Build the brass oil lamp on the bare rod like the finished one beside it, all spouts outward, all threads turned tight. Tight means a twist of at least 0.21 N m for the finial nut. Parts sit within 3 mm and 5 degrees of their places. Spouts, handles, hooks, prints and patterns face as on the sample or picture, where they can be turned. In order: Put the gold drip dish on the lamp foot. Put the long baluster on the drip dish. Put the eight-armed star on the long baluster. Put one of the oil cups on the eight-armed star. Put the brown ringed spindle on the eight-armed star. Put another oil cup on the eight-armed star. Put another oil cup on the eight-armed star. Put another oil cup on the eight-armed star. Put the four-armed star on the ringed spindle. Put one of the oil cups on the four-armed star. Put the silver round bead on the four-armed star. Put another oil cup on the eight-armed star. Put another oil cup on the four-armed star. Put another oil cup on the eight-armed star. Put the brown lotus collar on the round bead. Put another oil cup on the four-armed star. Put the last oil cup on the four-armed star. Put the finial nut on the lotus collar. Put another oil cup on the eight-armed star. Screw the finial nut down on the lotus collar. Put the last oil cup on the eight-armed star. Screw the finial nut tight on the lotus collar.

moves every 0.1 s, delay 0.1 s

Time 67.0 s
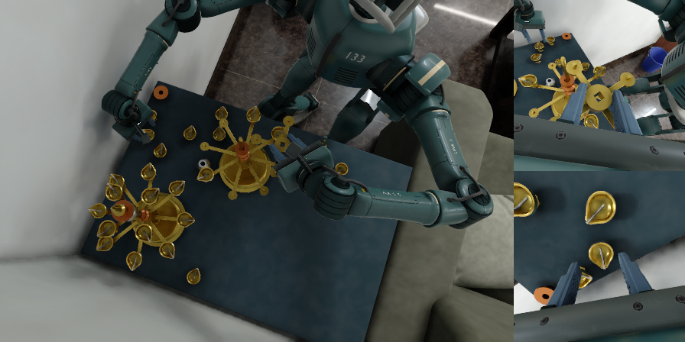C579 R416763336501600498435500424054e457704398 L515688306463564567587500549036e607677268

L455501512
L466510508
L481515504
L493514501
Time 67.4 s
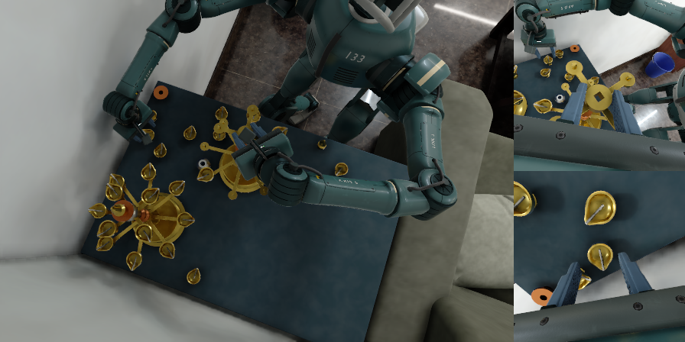C579 R416764335500600499435499424054e457704398 L495687311463564567587500549036e588673271

L499507499
L500502499500499500500
hold
hold
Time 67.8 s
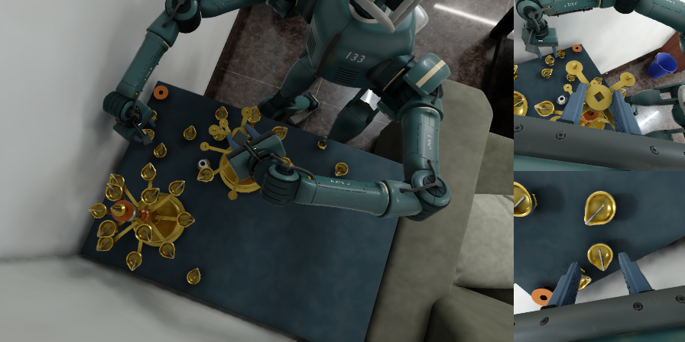C579 R416764335500600499435499424054e457704398 L493691311462564567587500550036e587675271

R499507500500501500500 L501505500
R499515500 L501512500
R499519500 L500516499
R499518500 L500516500
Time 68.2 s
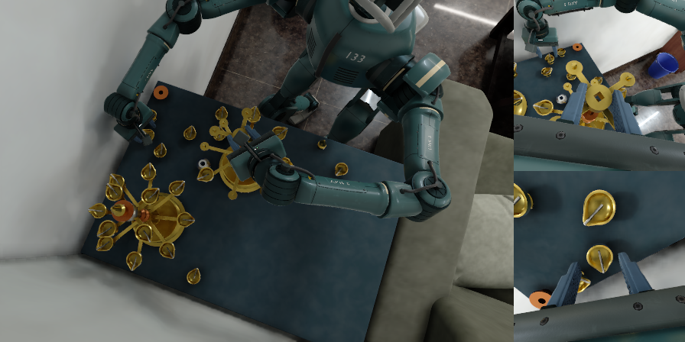C579 R415768335500600499435499424054e457706397 L493694311462564566587500550036e588677270

R500515500 L501517500
R500512500 L501520500
R500507500 L500525500e502508496
L500529500e502509496
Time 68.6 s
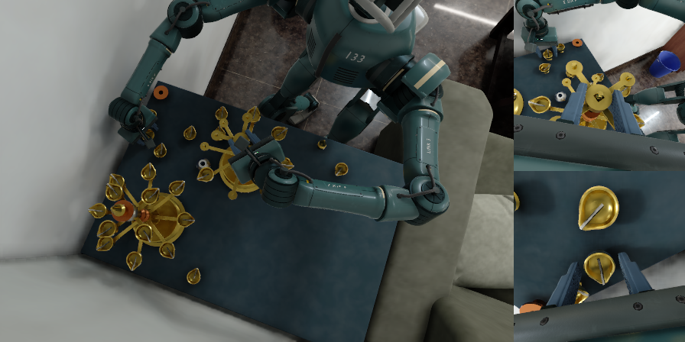C579 R415773335500600499435499424054e457709396 L493701311461564566587500550036e589680269

L500524500e502508497
L500518500
L500512500
L501509500
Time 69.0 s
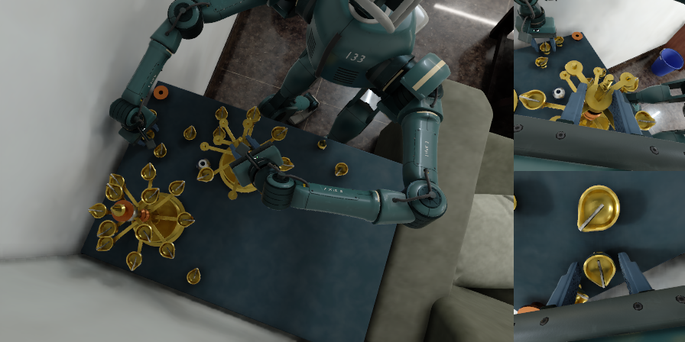C579 R415774335500600499435499424054e457709396 L493712311462564566587500550036e589683267

L501505500
hold
hold
hold
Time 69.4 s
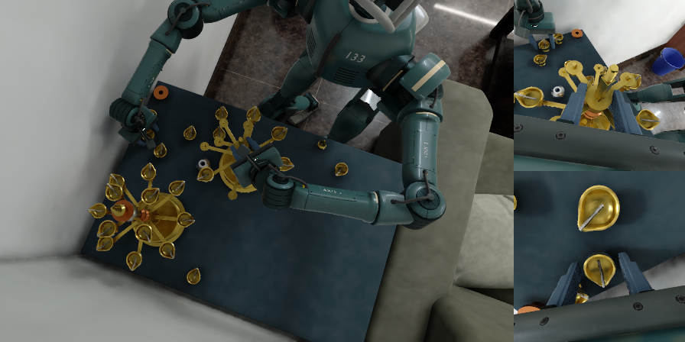C579 R415774335500600499435499424054e457709396 L493715311462564566587500550036e590685267

R500500500500501500460 L500500500500500500513
R500500500500501500460
R500500500500500500460
R500500500500500500460
